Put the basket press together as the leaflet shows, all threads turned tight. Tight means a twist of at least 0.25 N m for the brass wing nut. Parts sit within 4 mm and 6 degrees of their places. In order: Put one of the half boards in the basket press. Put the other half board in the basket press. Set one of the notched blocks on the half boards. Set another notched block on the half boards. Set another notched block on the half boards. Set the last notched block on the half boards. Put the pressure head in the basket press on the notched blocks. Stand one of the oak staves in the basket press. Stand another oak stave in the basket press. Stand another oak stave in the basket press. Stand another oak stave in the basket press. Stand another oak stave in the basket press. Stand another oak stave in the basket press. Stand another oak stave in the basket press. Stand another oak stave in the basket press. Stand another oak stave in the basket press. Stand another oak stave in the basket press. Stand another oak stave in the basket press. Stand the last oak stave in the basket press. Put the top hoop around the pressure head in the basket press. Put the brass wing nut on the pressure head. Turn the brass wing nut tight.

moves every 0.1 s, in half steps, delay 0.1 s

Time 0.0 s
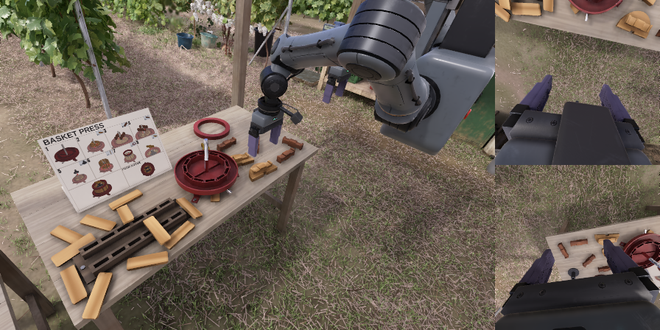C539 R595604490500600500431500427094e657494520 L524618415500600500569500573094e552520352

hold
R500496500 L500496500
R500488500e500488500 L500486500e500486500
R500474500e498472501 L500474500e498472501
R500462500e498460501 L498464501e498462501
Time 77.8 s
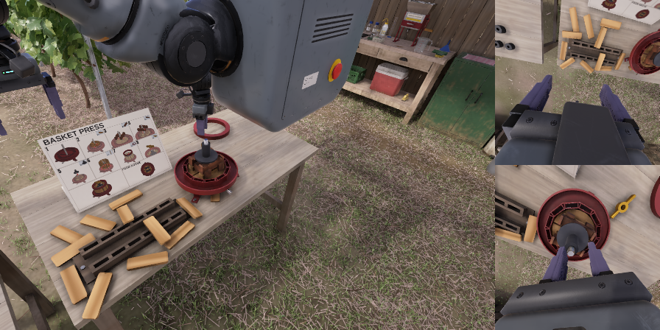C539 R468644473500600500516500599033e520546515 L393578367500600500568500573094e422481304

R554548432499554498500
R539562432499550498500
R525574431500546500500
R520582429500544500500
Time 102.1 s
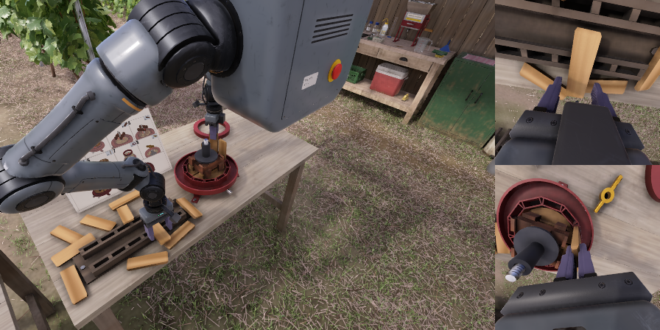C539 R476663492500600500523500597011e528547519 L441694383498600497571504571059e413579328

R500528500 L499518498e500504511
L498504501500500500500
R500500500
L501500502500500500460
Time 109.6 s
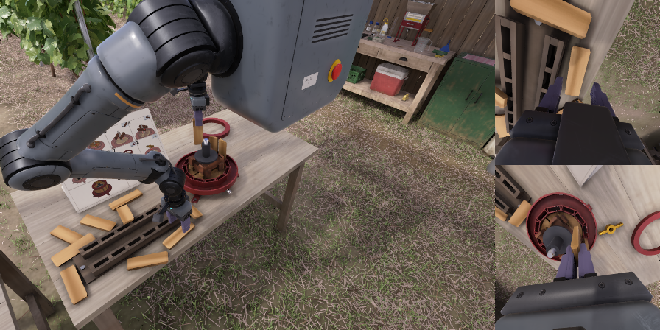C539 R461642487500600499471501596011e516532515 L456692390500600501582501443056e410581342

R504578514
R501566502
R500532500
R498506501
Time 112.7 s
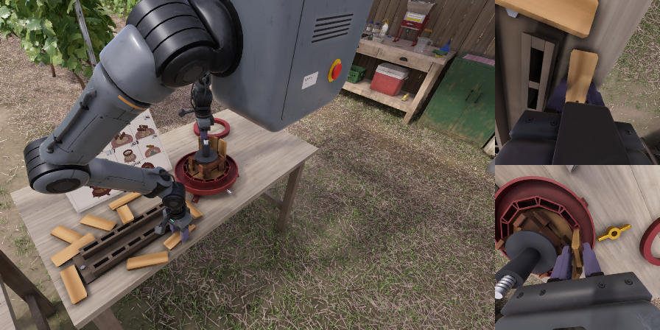C539 R464668492499600500471500596024e517550512 L456706390501600500582499443039e415587346

R500480500 L501480502502500499500
R498444496498502501500 L500446504e477472486
R480418484495510504500 L494420526511504489500e462454477
R456412467490524508500 L491414560525510472500
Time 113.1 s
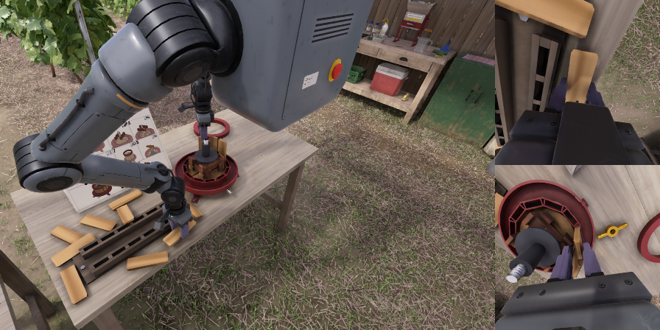C539 R464660491498600499473500596024e518546514 L456698391502600502582499443039e413584344

R439420443484538513500 L487414583536514461500
R439432428478546516500 L488414594543514458500
R451450414471554514500 L487412599547514456500
R463470396465564515500 L487410599547514456500
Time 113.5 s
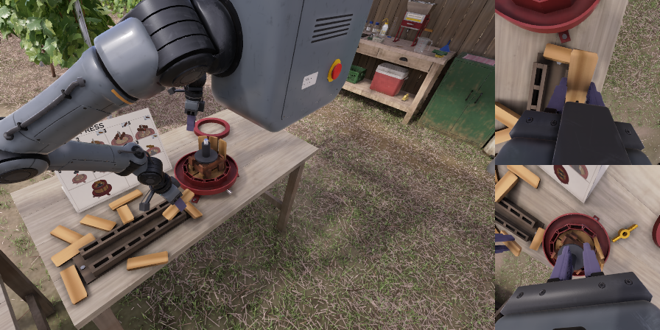C539 R451644478486598488502513599024e520541516 L453680409530591527575495434039e405572336

R480486385459568515500 L485408599549512458500
R499494383453568513500 L485408598550512459500e492488508
R522496387452562509510 L487428573540508470500e495494513
R548496393453556507500e579564502 L493464535520504485500
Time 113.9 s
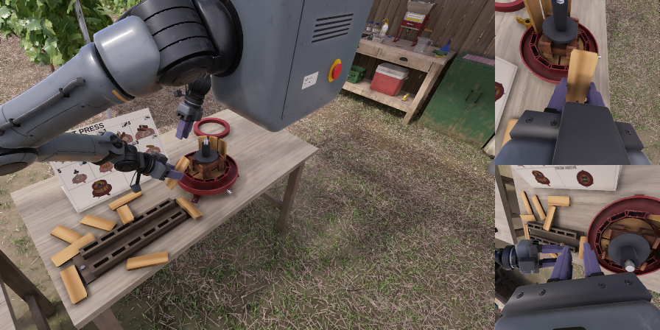C539 R449640453466589469545544577024e528553517 L449660430557564552567499426039e403567335

R551498420465540504500
R528498462483518501500
R504498494
hold
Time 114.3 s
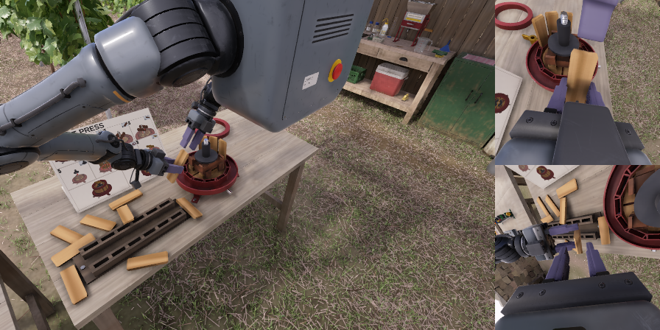C539 R457640439456581461561559554034e540563517 L449658432560559554567500425039e402567336

hold
hold
hold
hold
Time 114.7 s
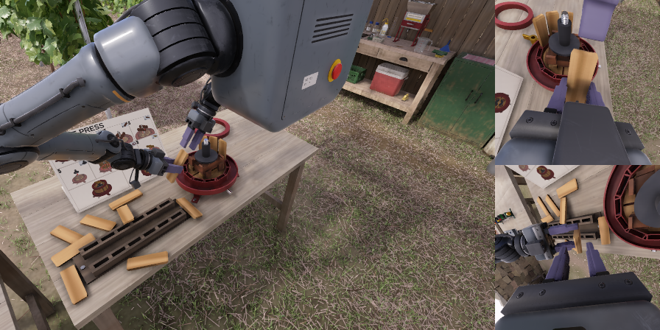C539 R457640439456581461560559554034e540563517 L449658432560559554567500425039e402567336

hold
hold
R500502500
hold
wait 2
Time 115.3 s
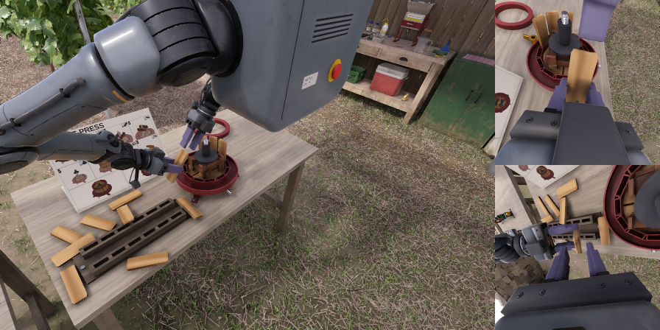C539 R457640439456581461560559554034e540563517 L449658432560559554567500425039e402567336

R494514492
R489526483501500502500
R486530482
R487528486
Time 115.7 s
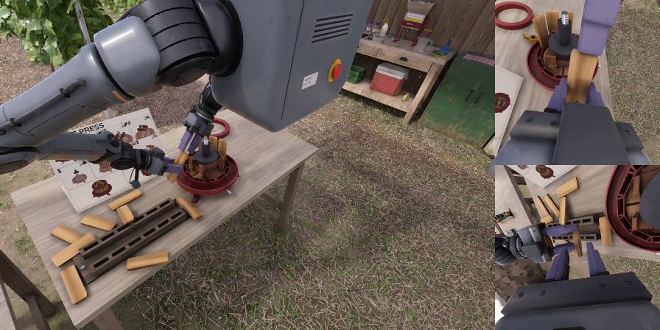C539 R455644437456581461560559554034e539565515 L449658432560559554567500425039e402567336

R486524488
R487522490500500500466
R493514494
hold
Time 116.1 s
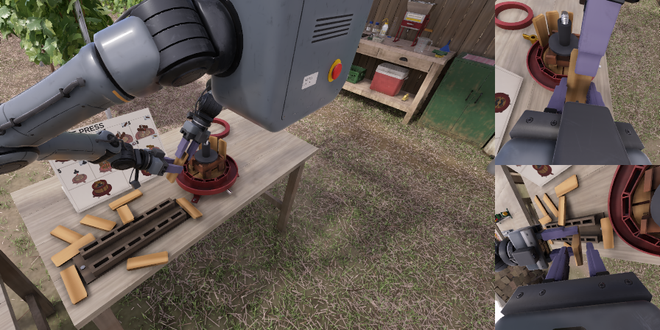C539 R452649434456581461560559554034e535569512 L449658432560559554567500425039e402567336

hold
hold
L500498500
L500498500500500500523
hold
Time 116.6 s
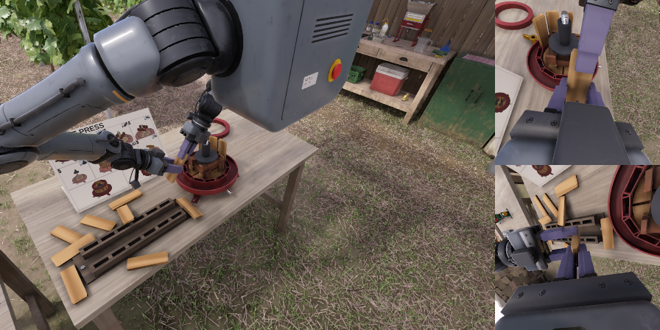C539 R453649435456581461560559554011e535569512 L449658432560559554567500426039e402567336

hold
hold
hold
hold
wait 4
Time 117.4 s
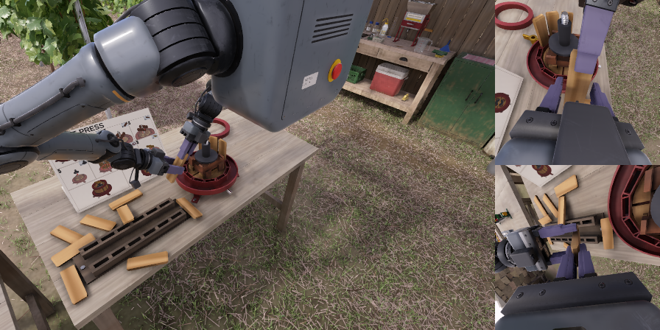C539 R453649435456581461560559554011e535569512 L449657432560559554567500425061e402567336

L496498495
L475486471498500505500
R505496502499500498500 L456478441496502510500
R542486517504506488500 L460504415490508524497
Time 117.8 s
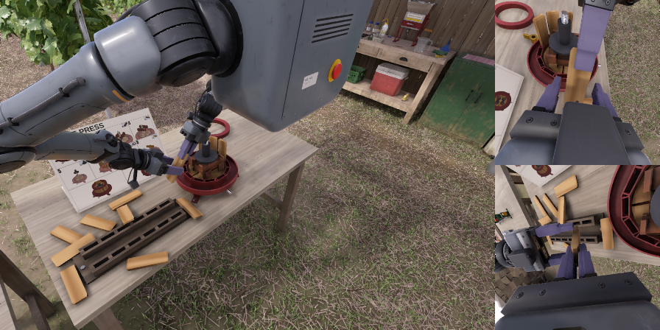C539 R453649435456581461560559554011e535569512 L447656430559560554567501426062e402565333

R584476541508514477500 L478542401485514537500
R609474554513520469500e533454532 L490560398481516543500
R610476556515522463500 L486562395479516543500
R596480568519524462500 L481560393478518542500
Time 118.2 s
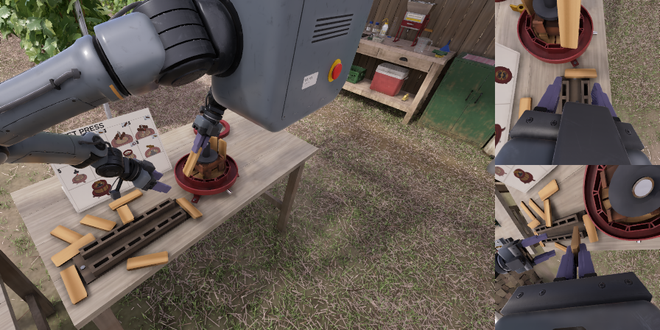C539 R468645442465589469573546551011e542563517 L441662409547578542559508420059e402558323

R583488584519526464500 L484558394476520541500e505496485
R569494603522528465500 L484558394476520541500e504500490
R556502613523526467500 L482558395475520539500e506506493
R538520597519522473500 L482556395472520538500e507514497
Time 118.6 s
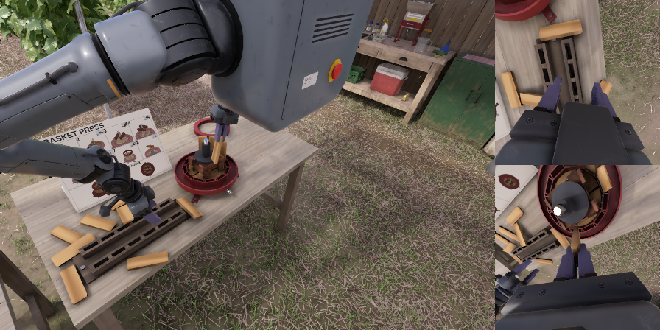C539 R486642460486598488590518540011e544554521 L437676385524595521544509410059e403557319

R526544572516516480500 L483556403473518535500e508522503
R514570538509508490500 L488558431481512523500e508530514
R505582511 L493556464490506513500
R503556501 L498536486
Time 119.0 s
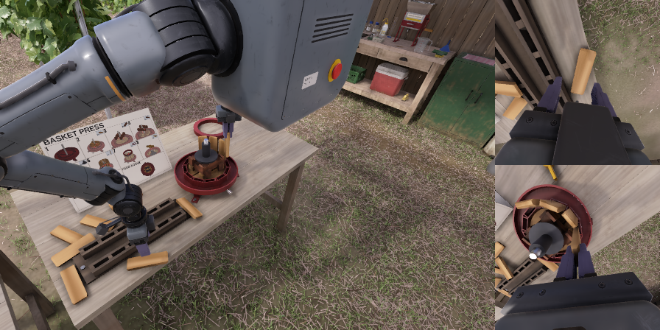C539 R492651476500600499596500529011e543554521 L434688365502600502530501405059e405561320

L501512497498502501500
R498500501
hold
hold
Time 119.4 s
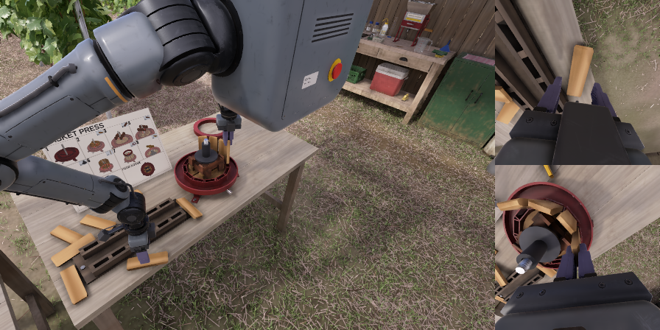C539 R492658476500600500596500529011e544558520 L434693363500600500528500404059e405564322

hold
R502504495 L499524498
R505512491499502498500 L500546496502500499500
R506522493 L506546498
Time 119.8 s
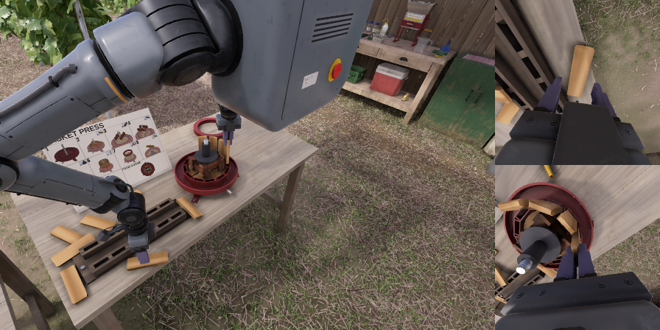C539 R492658476500600500596500529011e544558520 L434695363500600499529500404059e406566322

R501530497 L501538497
R499538498 L498534501
R499542498 L500528500
R502528499 L500516500
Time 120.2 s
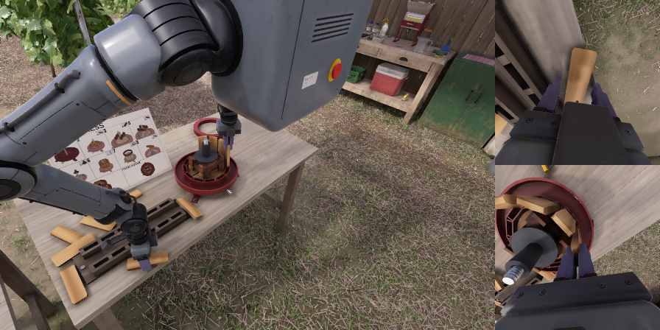C539 R493665475501600500596499528011e543561518 L434704363500600500528500404059e408571326

R500508500501500502500
R500500500 L500500500
L500500500500500500460
L500502500500500500460
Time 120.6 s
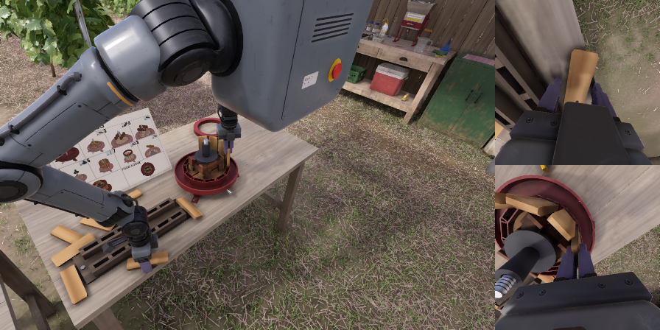C539 R493668475500600500596500529011e543563517 L434706363500600500528500404059e408573327

L500502500500500500460
hold
hold
L501500502500500500460
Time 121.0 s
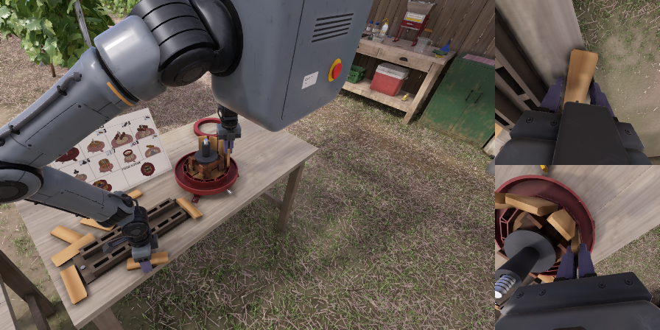C539 R493668475500600500596500529011e543563517 L434706362500600500528500404047e409573327

L501500502500500500490
L500500500500500500490
L500500500500500500490
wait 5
R500500500500500500513
hold
hold
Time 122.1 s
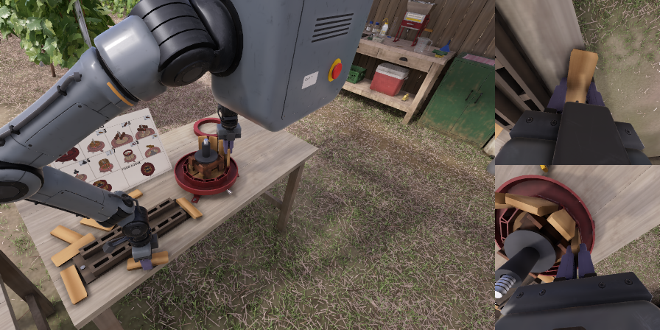C539 R493668475500600500596500529011e543563517 L434706363500600500528500404039e409573327

hold
hold
hold
R499480498e494484507 L500480500
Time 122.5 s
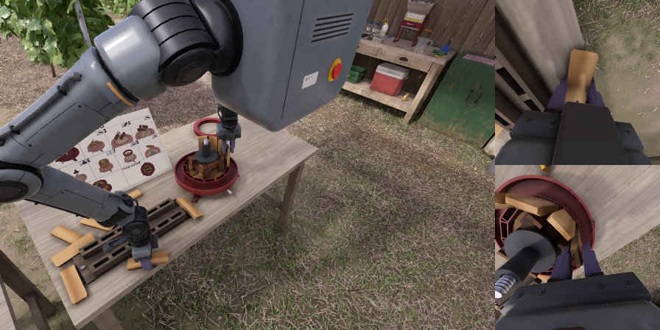C539 R493668475500600500596500529024e543563517 L434706363500600500528500404039e409573327

R497446497 L502444504502500499500
R478428483494494507500 L513424525508496492500
R453432455484484518500 L532422556515490483500e484460483
R430450432479474528500 L550424579520486474500
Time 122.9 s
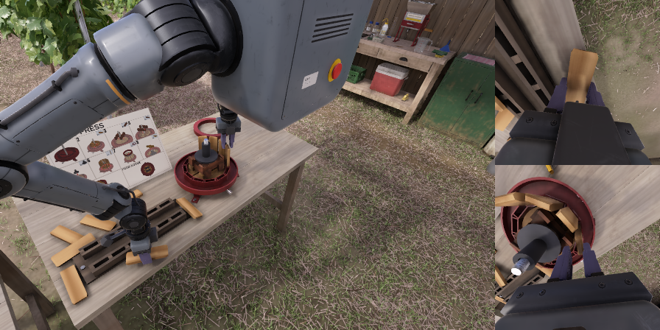C539 R491659473498600498595503530024e543558519 L435696365502600503530502405039e407567322

R414472419478470535500 L557426589522482469500
R408482411475470539500 L554428588521482467500
R407480413476470541500 L550430594521484467500
R414466419480472541510e492518490 L538434601520484465500
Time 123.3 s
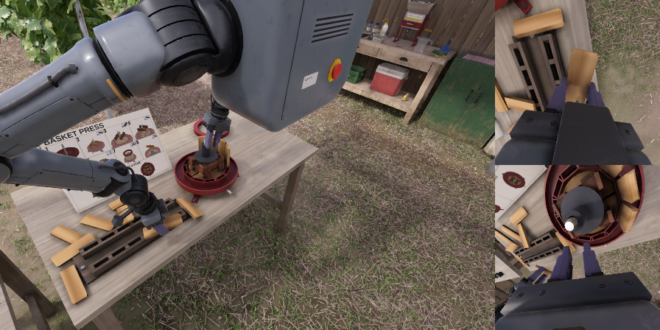C539 R474651456476595478583531546024e543560519 L447680384522596520543509410039e404562321

R421444425485476541500e489508494 L524440605521482463500
R440444445489484531500 L510448611521482461500
R472472475495492513500 L497454616520484459500e492512542
L488456620519486457500e493518551
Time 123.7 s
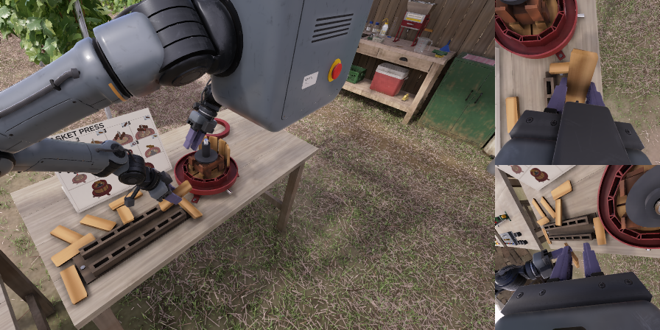C539 R458641440457582462562557554025e540562517 L452667407542582538557509418039e403562325

R501500502499500503500 L484458622518486455500e498526553
L489468592514488466500e503524542
L494484542508494484500
hold
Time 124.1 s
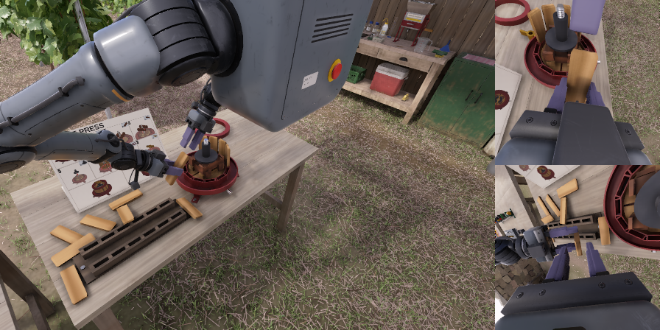C539 R457640440456581461560559554034e540563517 L449658432559560553566500425039e402567336

R499502498
L502500499
R497508497
R491520489
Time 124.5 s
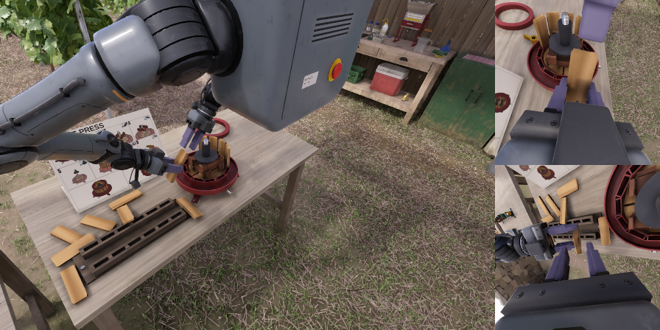C539 R457640439456581461560559554034e540563517 L449657432560559554567500426039e402567336

R487526484
R485526485
R486526488
R486524488
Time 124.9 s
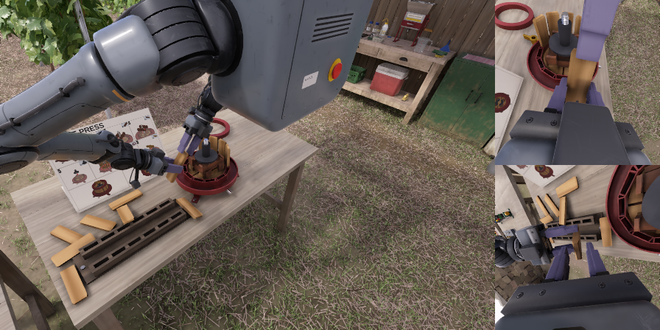C539 R454645437456581460560559554034e537566514 L449657432560559554567500426039e402567336

R490518491499500498466
R494508496
hold
hold
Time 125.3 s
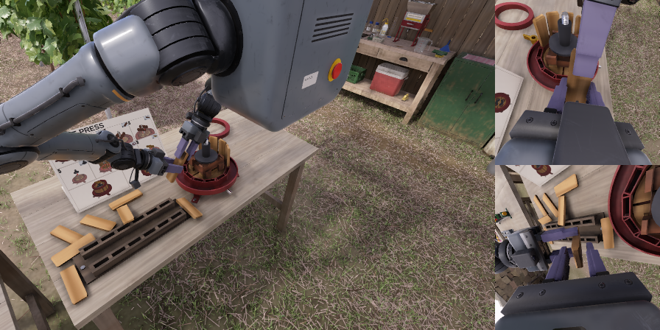C539 R452649435457581460560559554034e535569512 L449657432560559554567500426039e402567336

hold
hold
hold
R500500500
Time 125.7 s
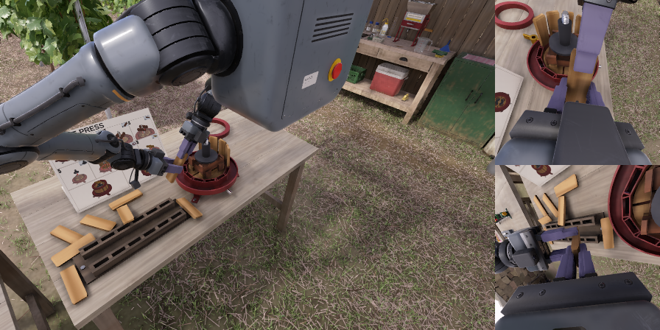C539 R452649435457581460560559554011e535569512 L449658432560559554567500426039e402567336

L501500502500500500523
hold
hold
hold
hold
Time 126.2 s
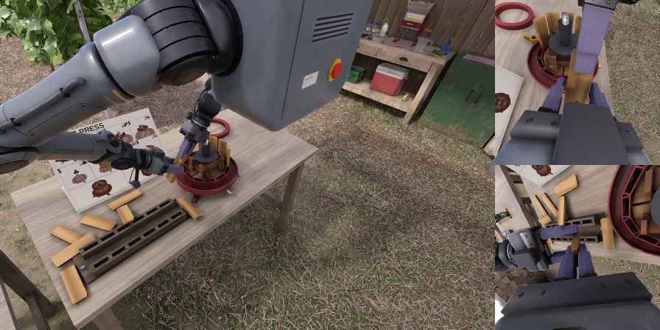C539 R452649435457581460560559554011e535568512 L449657432560559554567500426057e402567336

hold
L483492485500504504500
L452476464503508512500
R496498517510490502500 L430484453506520530500
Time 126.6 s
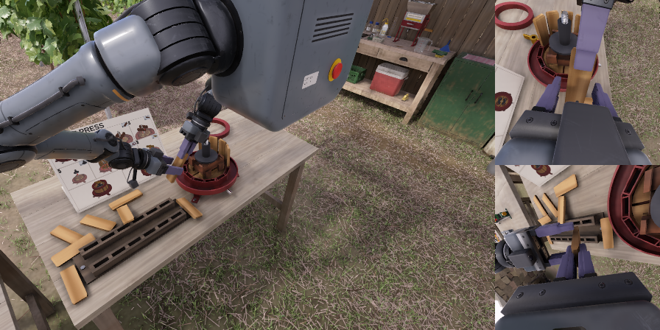C539 R452649435457581460560559554011e535569512 L446656430560560553565502424062e402566335

R492496547526470504500 L428516459510540550497
R484496576538450503500 L431542470513554562500
R474500587545436503500 L428550474510560565500
R470502589546430500500 L426550468505564563500
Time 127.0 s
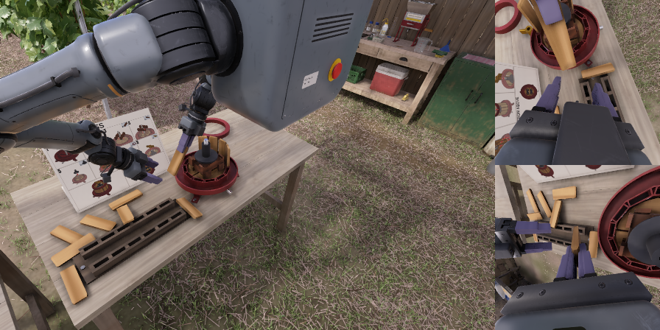C539 R449648447464587467540546580011e530562514 L431661421548577541532528410060e399558333

R473502591544428497500e430430493 L428548467501566558500e485480547
R481502595542424496500e436432488 L429546469498570553500e486482554
R490506595538422493500e445438484 L427546470495572550500
R501510595535422490500 L428546467489574546500
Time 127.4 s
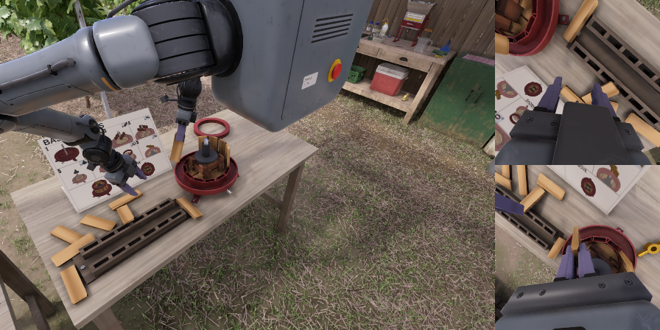C539 R444649467480596482487516598011e516547512 L414671414527594522470530409059e395554343

R508512596531422487500 L430544467483576542500
R514514585524428485500 L442546475485564532500
R519518566518438486500 L465556484489540520500
R528526530513458490500 L485550491493520509500
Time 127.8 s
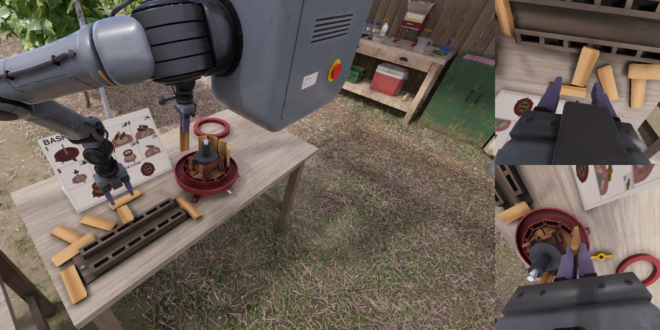C539 R446652487496600496437501578011e506538507 L400681408507600503424507435059e395554356

R537532491507480495500 L497524497
R532528473
R515512483
hold
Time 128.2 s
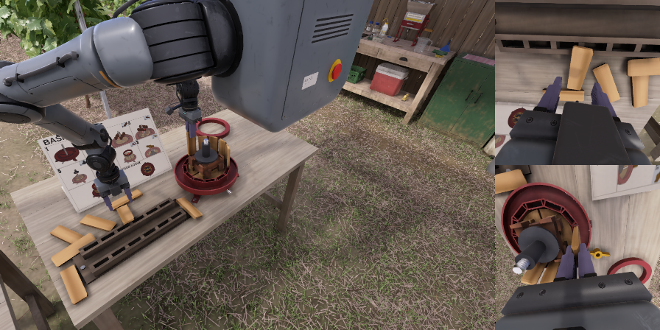C539 R452658486500600500427500568011e504539506 L399686407504600500421504439059e397558361

hold
hold
R504508498500502500500 L504524498502500499500
R506516500e504518500 L506546498
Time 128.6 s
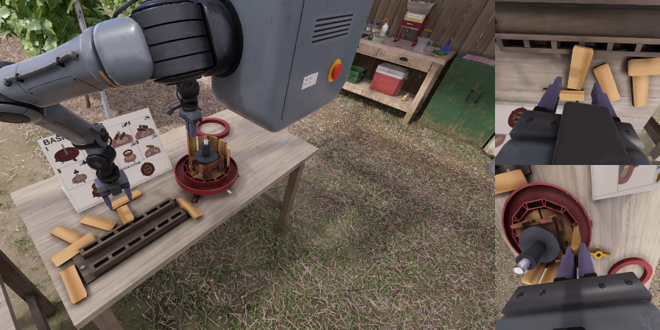C539 R452658486500600500427500568011e504539506 L399687407504600501421504439059e397558361

R506524500e506530500 L507548497502500499500
R503530501e504534494 L502538499e516534502
R498538501e502540490 L500532500e516532502
R497540499500500500500e504542490 L502530499
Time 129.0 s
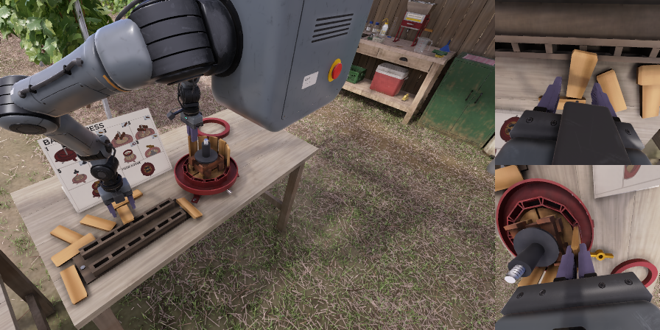C539 R453664486500600500427500569011e505545505 L400696407505600502421505439059e400565362

R499528498e503532492 L500518500
hold
R500502500 L498500501500500500500
L500500500500500500460
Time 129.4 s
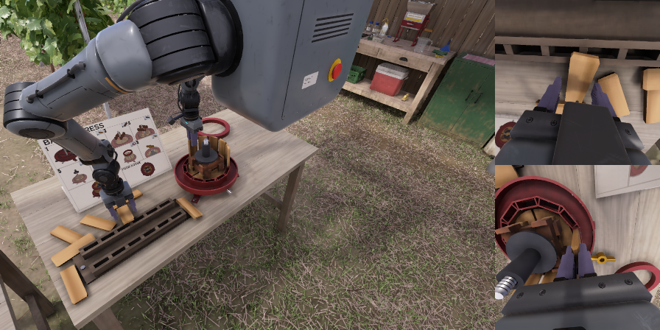C539 R453668486501600500427500569011e506551504 L400700407505600502421505439059e402568364

L502500499500500500460
L499500498500500500460
hold
L499500498500500500460
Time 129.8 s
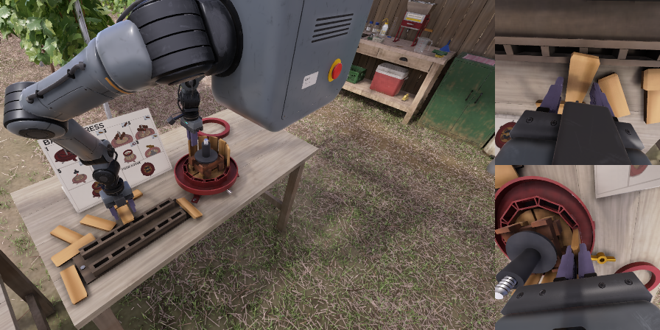C539 R453668486501600500427500569011e506551504 L401700407505600502421505439046e402568364

L500500500500500500460
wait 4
R500502500500500500513
hold
hold
hold
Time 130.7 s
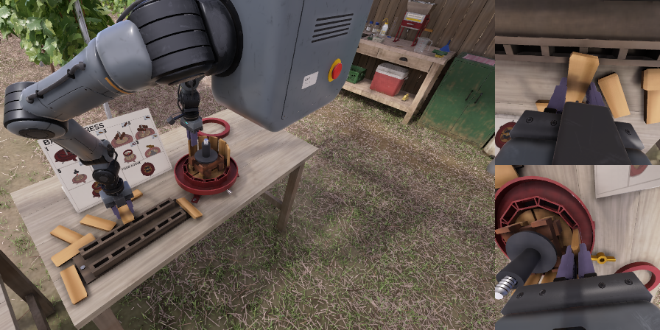C539 R453668486501600500427500569011e506551504 L401700407505600502421505439039e402568364

hold
hold
R500482500 L501480502
R500452500 L504444505504502500500
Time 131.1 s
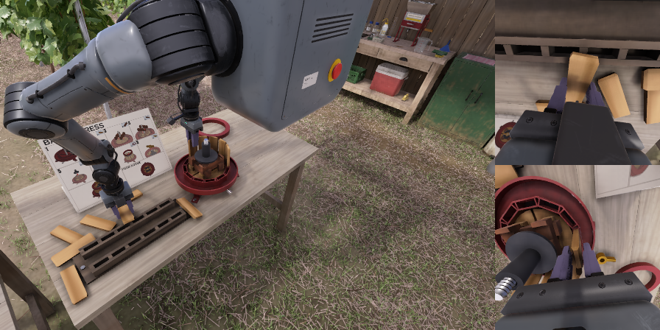C539 R453669486501600500427500569024e506551504 L401700407505600502421505439039e402568364

R488430492494510500500 L516424528523512503500
R473424472480524500500 L538426560551524507500
R462428455470536495500 L562432585570532512500
R452430448464546491500 L570428594579534519500
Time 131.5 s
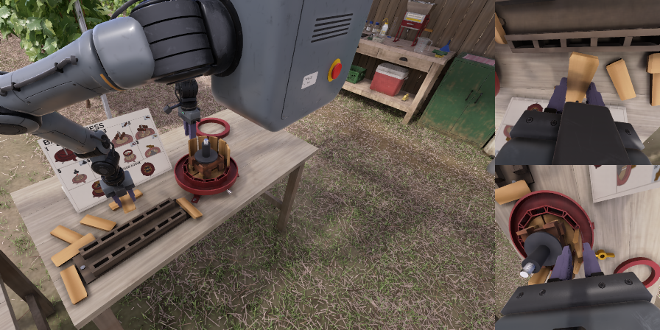C539 R450655483500600494434505575024e508544508 L405686414503598520415513449039e397559352

R444440443458550487500 L570424599584532523500
R442454440455552482500 L569422597584530530500e522542475
R441472438456552477510 L567420593584526534500e530562505
R439486437454550474500 L568418589583520539500
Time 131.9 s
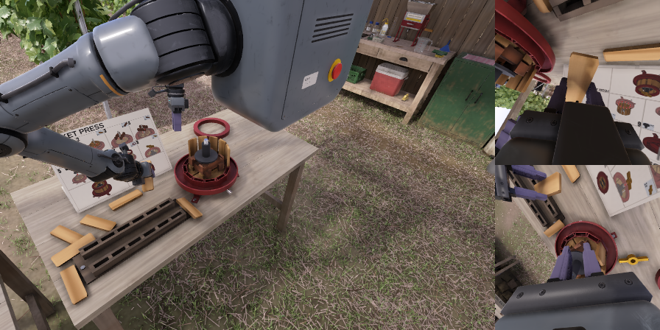C539 R439642470502593464467535587024e504545504 L420670435499570572403517482039e399563340

R451494451465538478500 L554436566566512533500
R477498477483518490500 L528470530533506517500
R494500496
hold
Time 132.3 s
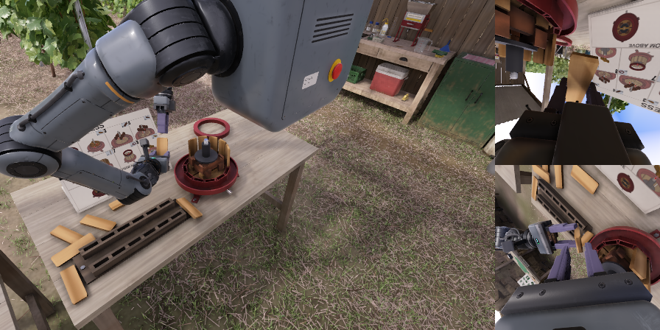C539 R430640460502581441497559581034e495551493 L430657449497532595400500496039e406576345

L500500500500500500500
hold
hold
R501514493498500501500
R503528486
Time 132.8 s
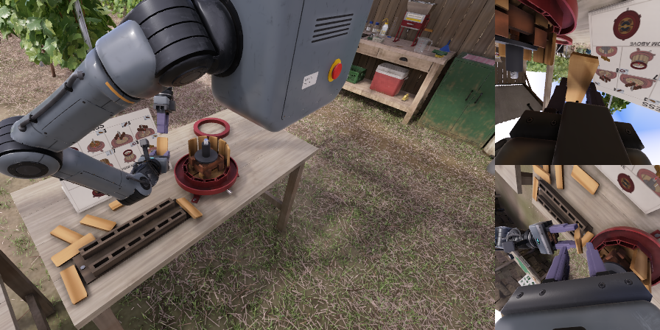C539 R429640460502581441497559581034e496551493 L430657449497531595400500496039e407576345

R503532481498498501500
R501528482498498501500
R501524482
R502522484500500500466
